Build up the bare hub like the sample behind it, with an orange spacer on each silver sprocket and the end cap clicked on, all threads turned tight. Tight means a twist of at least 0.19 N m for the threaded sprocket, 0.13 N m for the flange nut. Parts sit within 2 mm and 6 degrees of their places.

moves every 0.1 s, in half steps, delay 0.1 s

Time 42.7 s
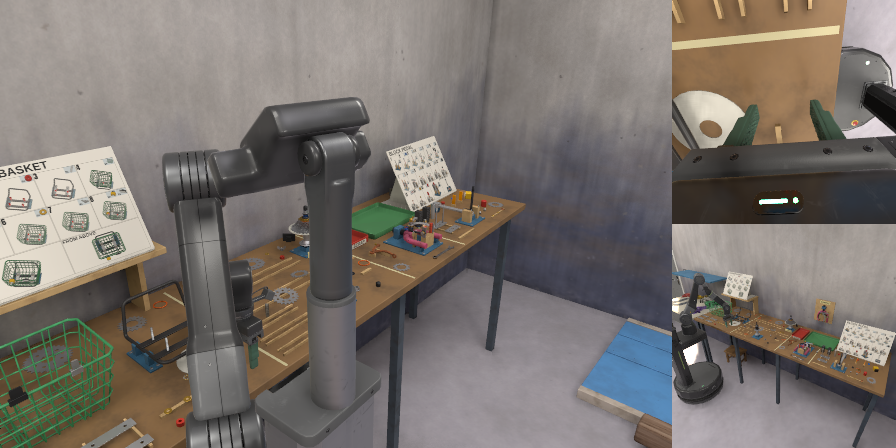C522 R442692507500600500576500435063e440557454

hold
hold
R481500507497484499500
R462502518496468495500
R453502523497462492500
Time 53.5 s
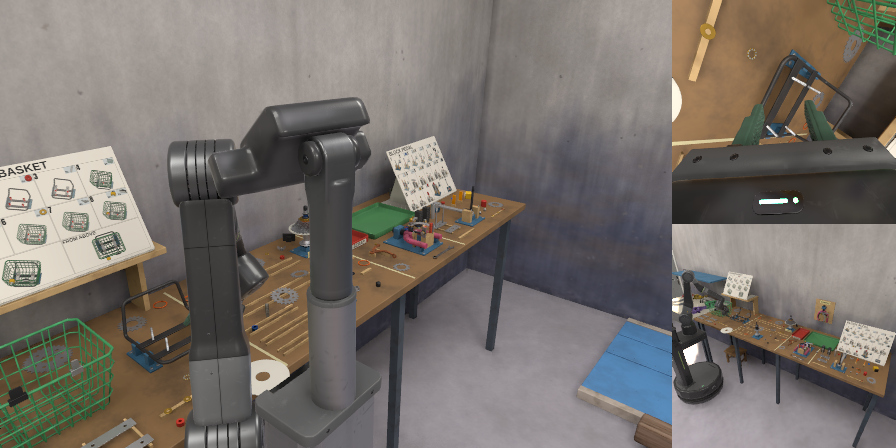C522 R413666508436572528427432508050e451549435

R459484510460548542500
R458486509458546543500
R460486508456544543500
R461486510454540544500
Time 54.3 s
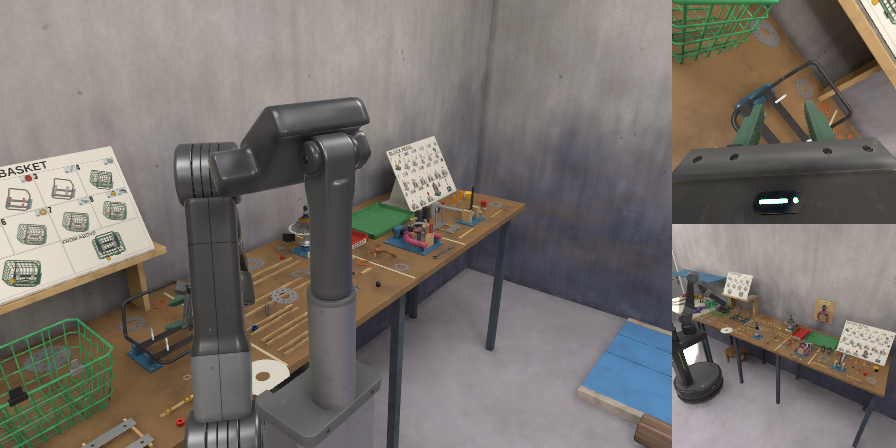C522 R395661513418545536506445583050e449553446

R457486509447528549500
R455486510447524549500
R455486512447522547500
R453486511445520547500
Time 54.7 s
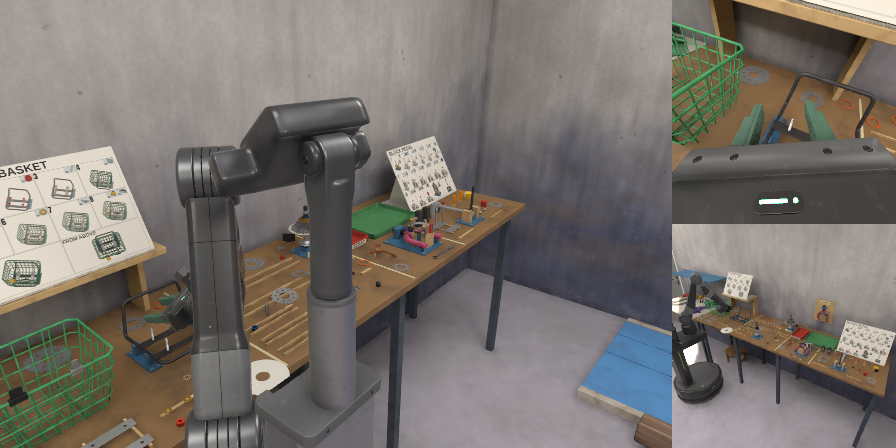C522 R385658515412529538537490592050e447556453

R450488509444516550500
R447488513444512550500
R443488514445510547500
R437490514445508547500
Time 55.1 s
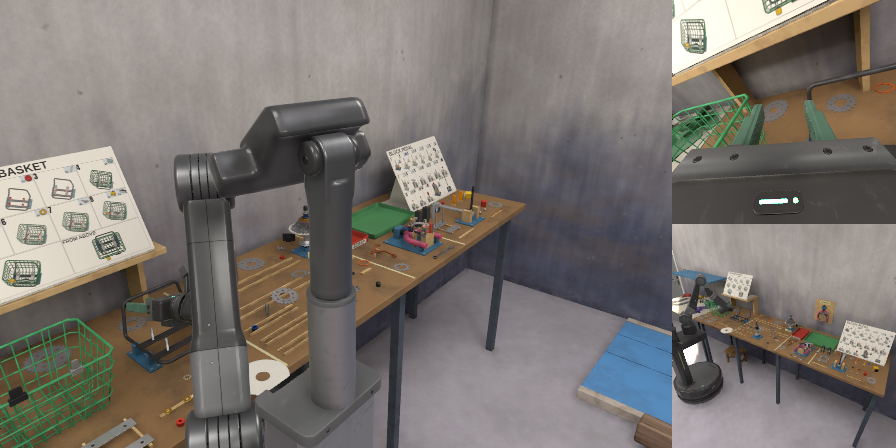C522 R374655518409513539541543580050e441562461

R433494514448504544500
R437500514470502528500
R451502511491502510500
R474502503
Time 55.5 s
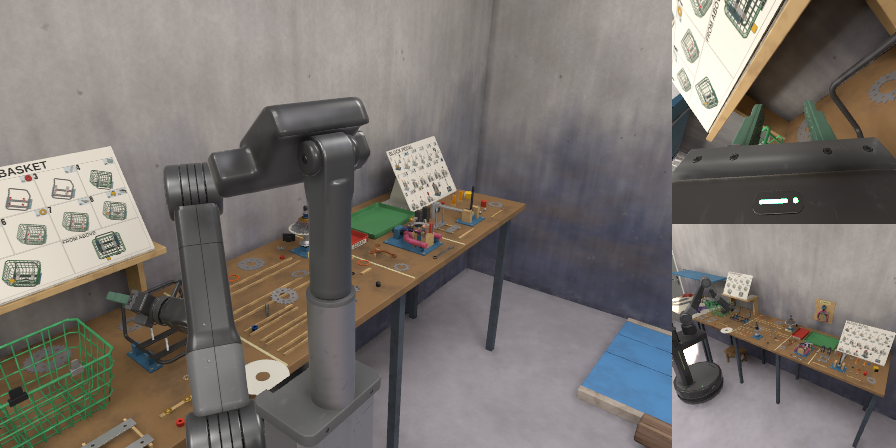C522 R360655522408502540528574561050e433568467

hold
R501498497500500500500
hold
hold
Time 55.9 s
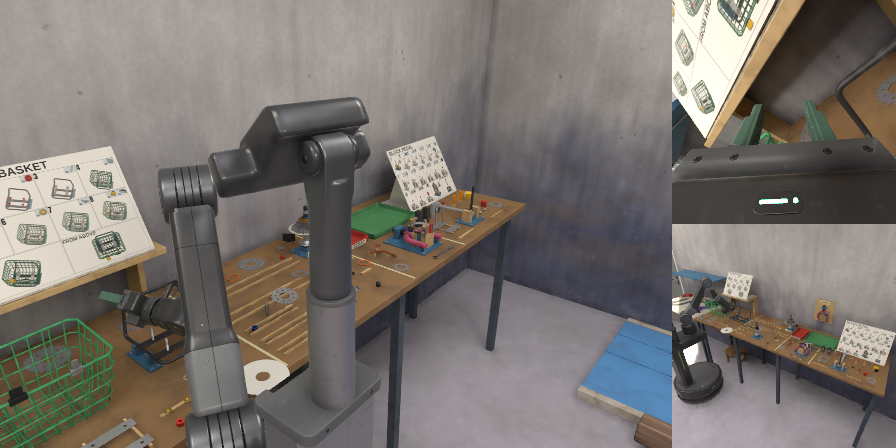C522 R358655522408502540528574561050e433568467

hold
hold
hold
R503498497
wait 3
R477500506499500504500
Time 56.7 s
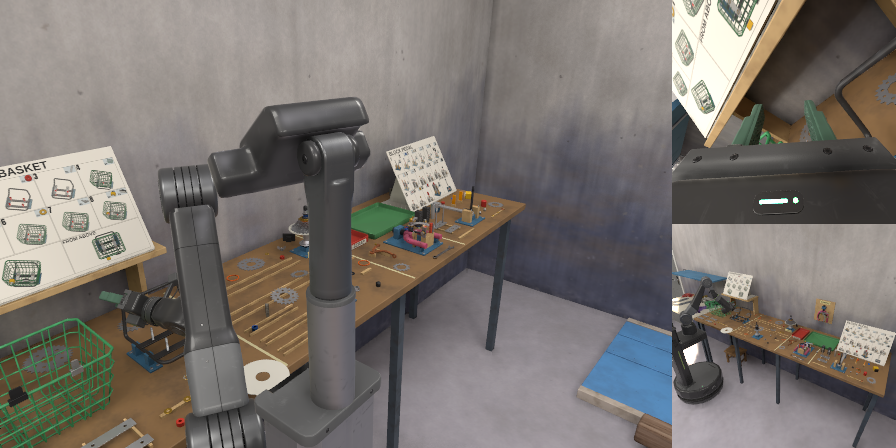C522 R358655522408502540528574561050e433568467

R453504512498502507500
R440510515498504507500
R438510516498504507500
R438512516496504508500
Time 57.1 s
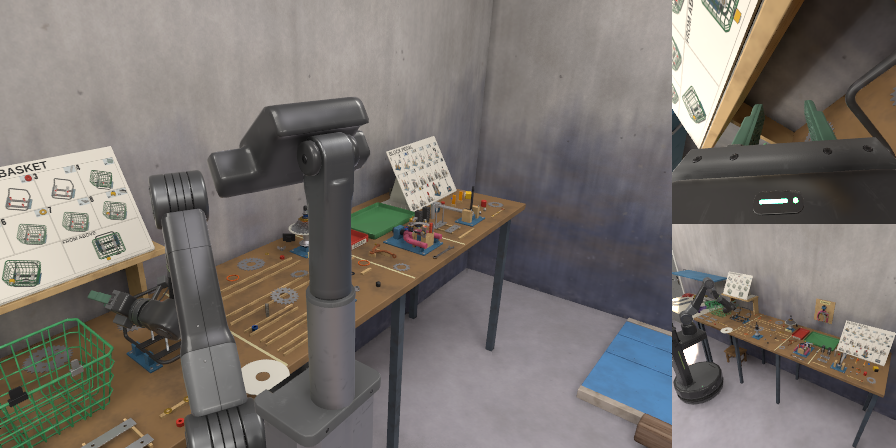C522 R346657526409497542525577559050e425573471

R438510516496504508500
R441510515498502507500
R448510514498502507500
R454508514500502506500
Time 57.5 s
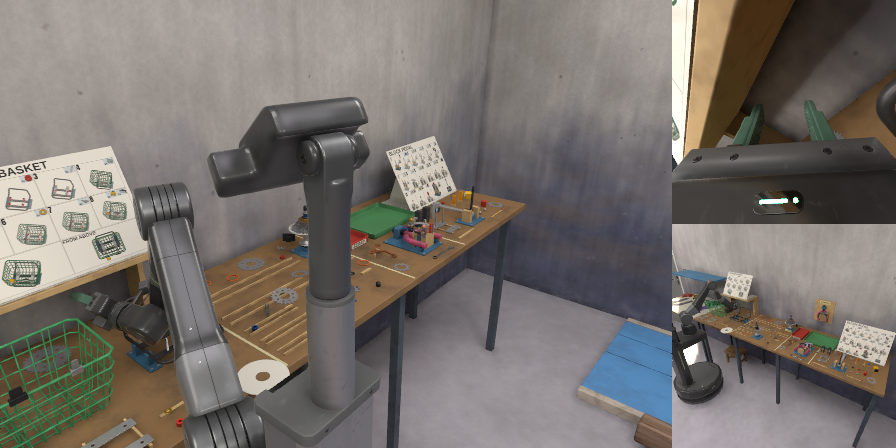C522 R333660530411493544522579557050e416580474

R460506512499502504500
R462508513
R463510515502500499500
R466514517504498494500
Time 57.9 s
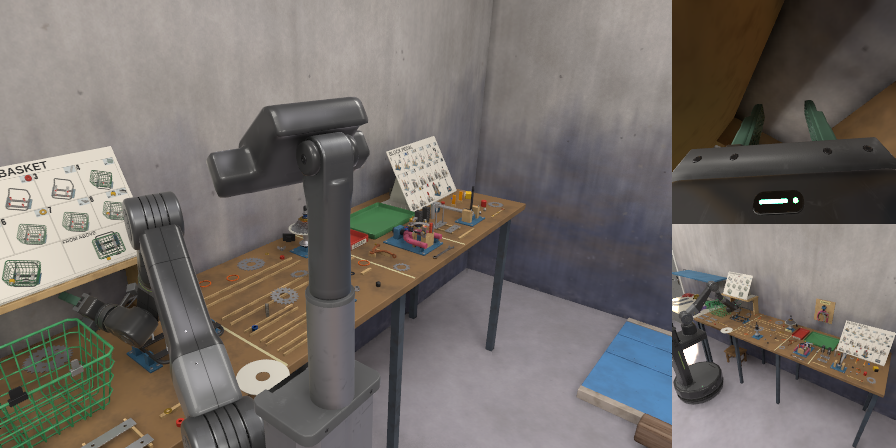C522 R324662534411492545521580557050e411585476

R471520515509496488500
R476532509517494477500
R476542504525492468500
R477550500531488461500
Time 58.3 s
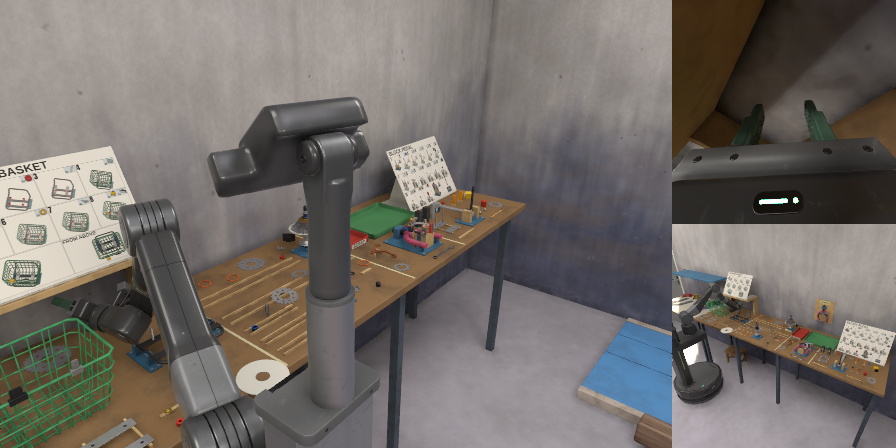C522 R318669536408501540530568567050e408589478

R479554495534486458500
R483558487537484455500
R485562482538482452500
R488562479537480450500
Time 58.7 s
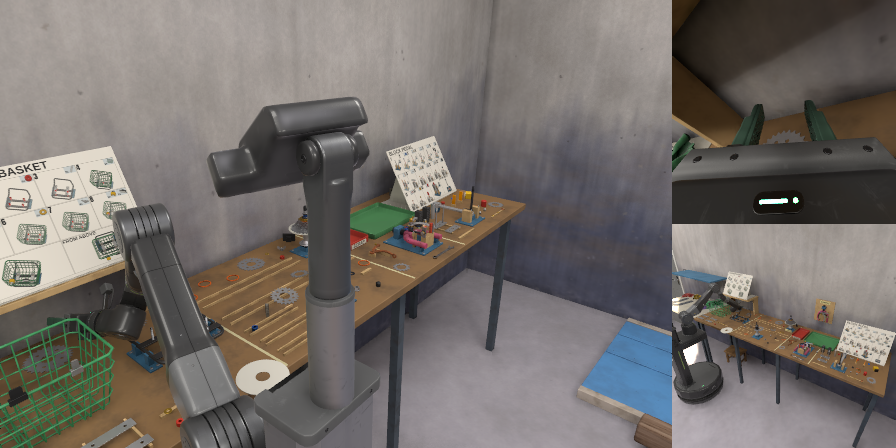C522 R313682534408522532538535586050e404591477

R490560478534478454500
R492550477530480459500
R495540480524484466500
R500520487514490480500
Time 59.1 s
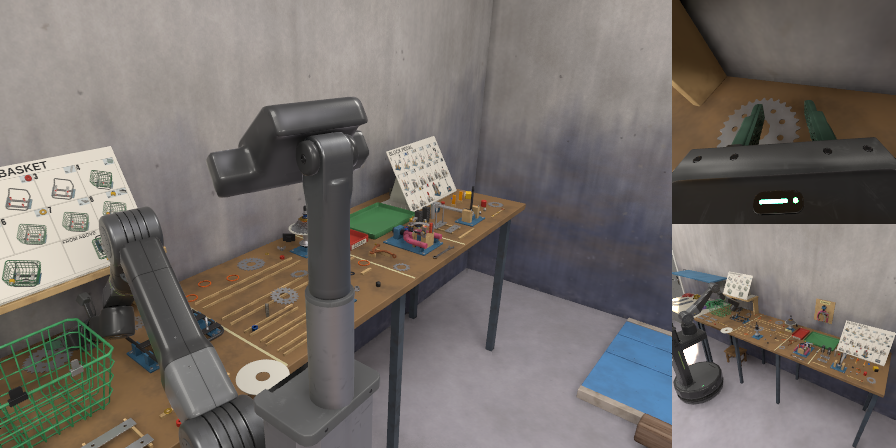C522 R311694530414543526530502595050e399591474

hold
hold
R501498497
R501500497500498500500
R499502496500490500500
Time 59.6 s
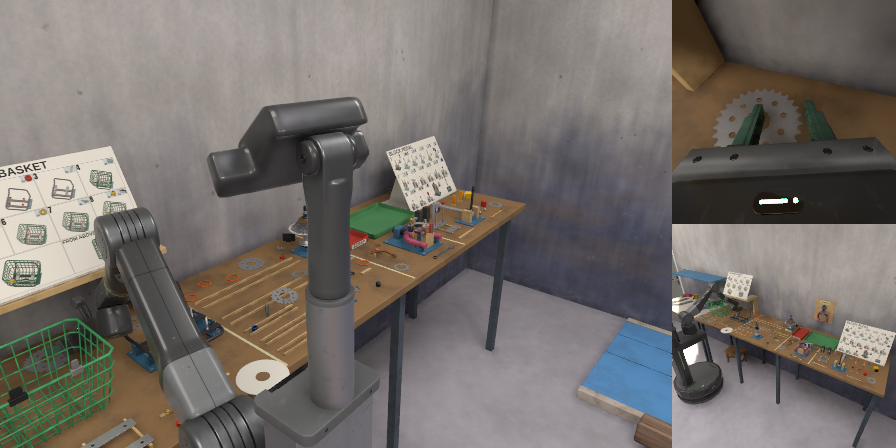C522 R311695530415545525528500596050e399591473

R497504499500484500500
R497506499500488500500
R499506498
R501504497
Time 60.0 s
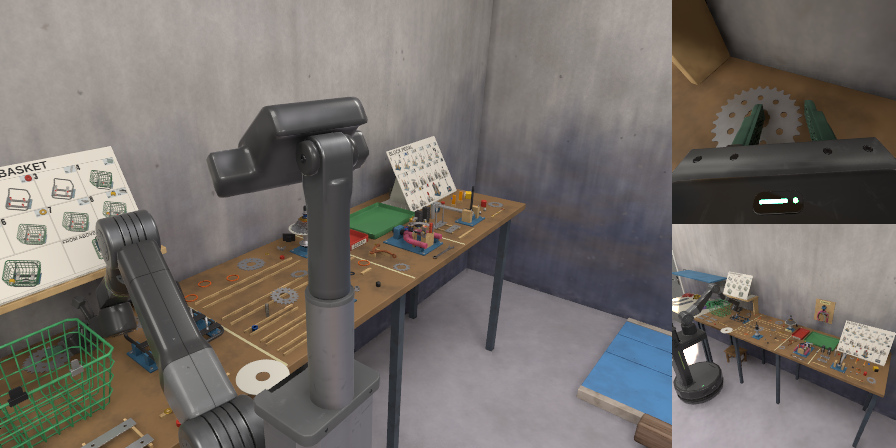C522 R311696530413545518520500598050e398594475

hold
R501500497
R501500497500500500482
hold
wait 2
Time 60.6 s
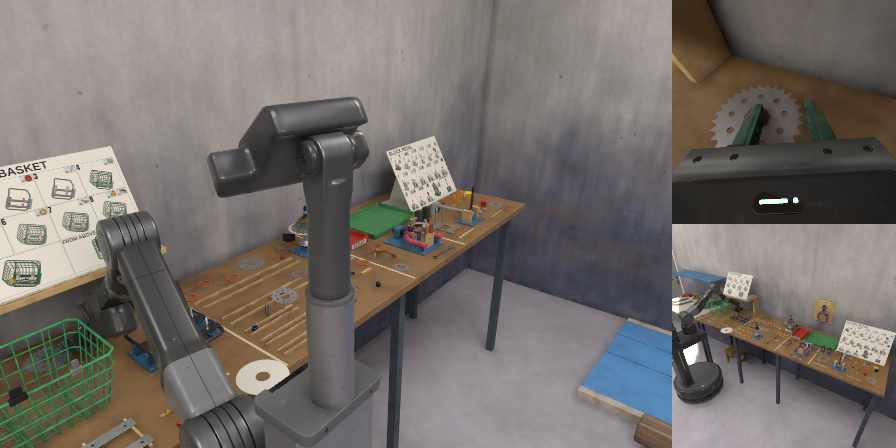C522 R311696530413545518520500598050e398594475

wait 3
R501500497500500500491
hold
hold
R501494497
R502484499503500501500
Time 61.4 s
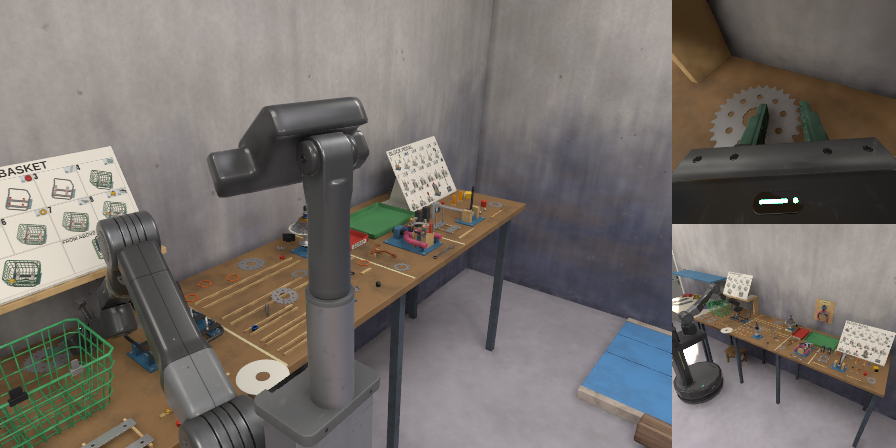C522 R311696530412545518520500598038e399594475

R505464507516502509500
R512448515529506517500
R518436519540506522500
R519432519545504524500
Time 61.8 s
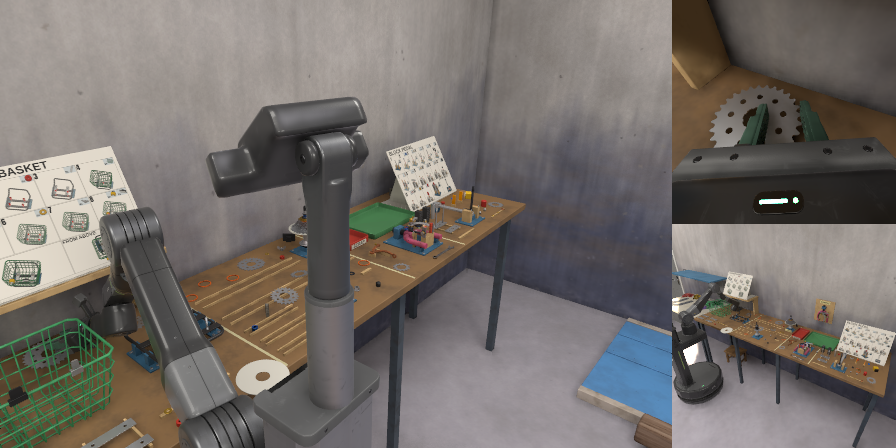C522 R313688532410535526523487596038e403590476

R517434517544502522500
R515438514539502520500
R515440505535500515500
R516444503530498513500
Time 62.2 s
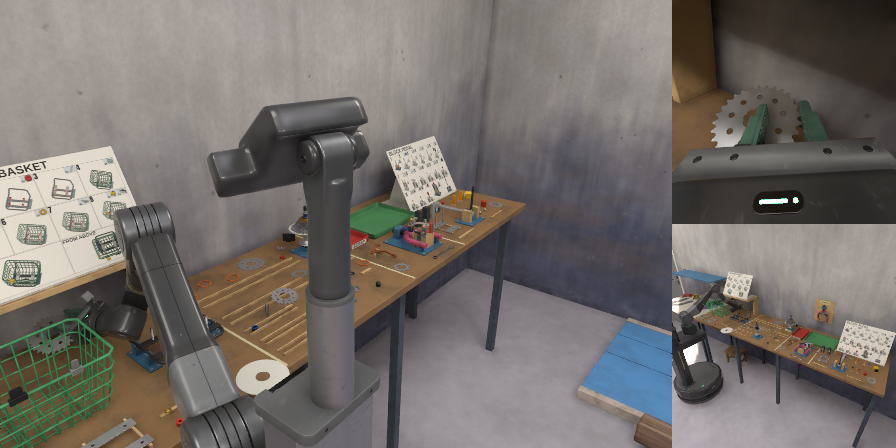C522 R316675536407511535529462588038e407589478

R518450498520498510500
R525456493510500505500
R535464490505502502500
R541472490501502504500
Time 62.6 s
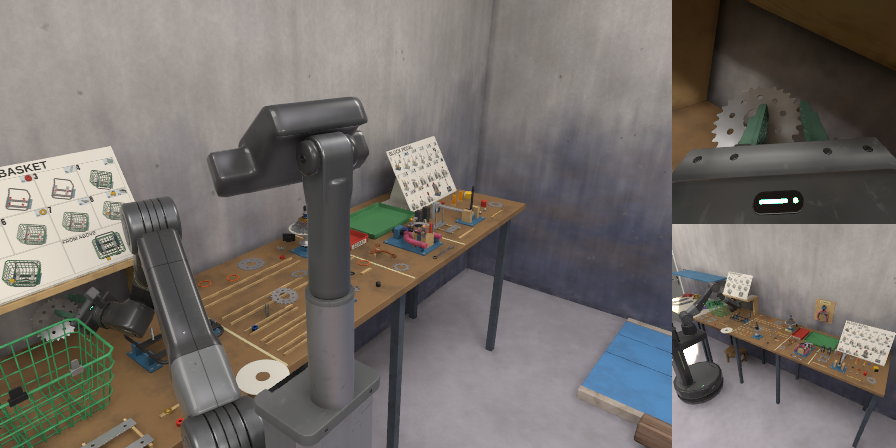C522 R321664535407501536531452582038e412584476

R545482490499504503500
R548486491499506503500
R552486490499506503500
R554486491499506503500
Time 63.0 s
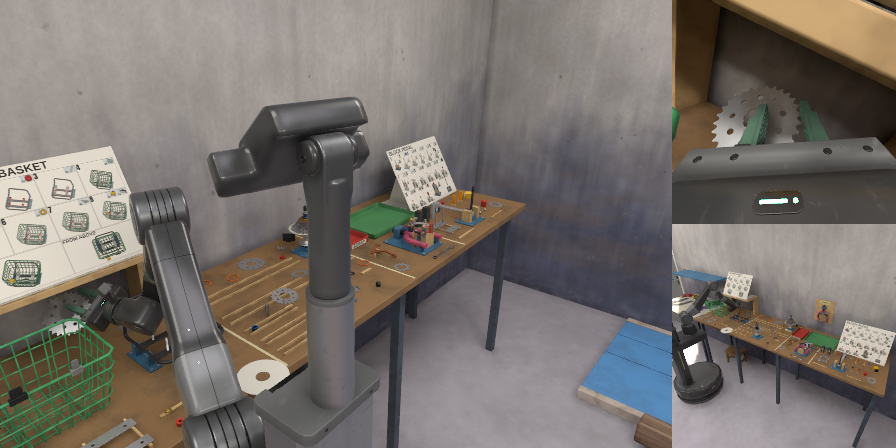C522 R331661533408499539535453581038e418579474

R561486493499506503500
R567486491498506505500
R569488490499506504500
R569488490499506503500
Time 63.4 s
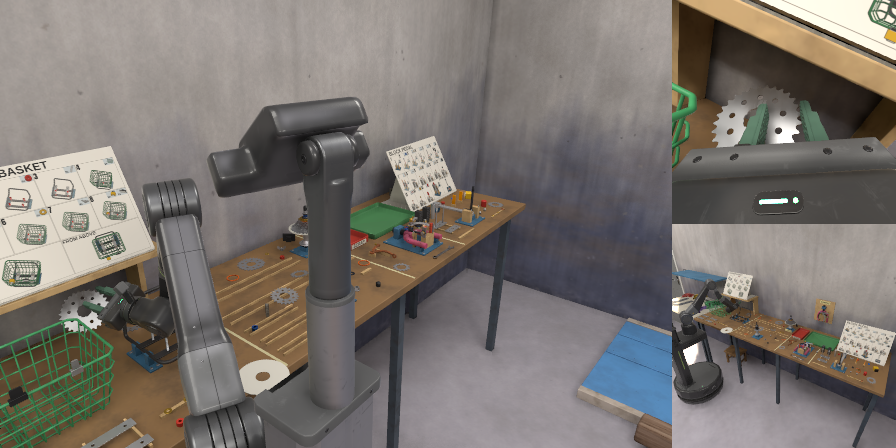C522 R345658532410498544540455580038e425575473

R569490490499506503500
R569490490501506504500
R569492490503504503500
R568492488501504504500
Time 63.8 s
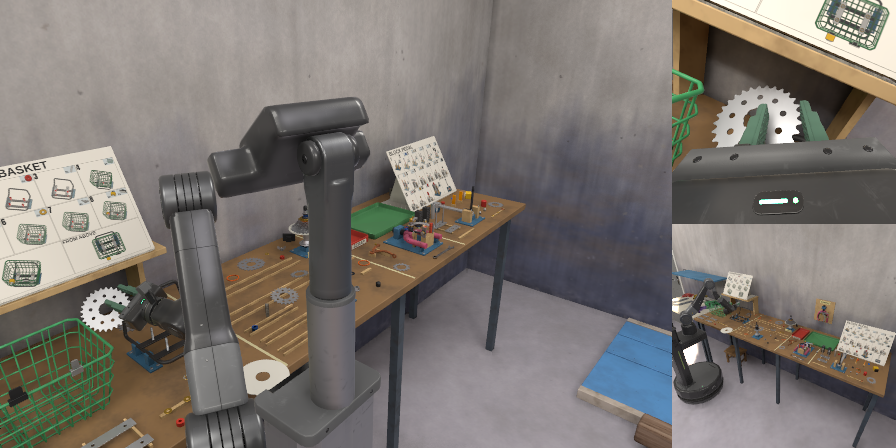C522 R360657530412496548544456578038e434572473

R566492487501504504500
R564494488
R564498488499500498500
R569502486496496495500
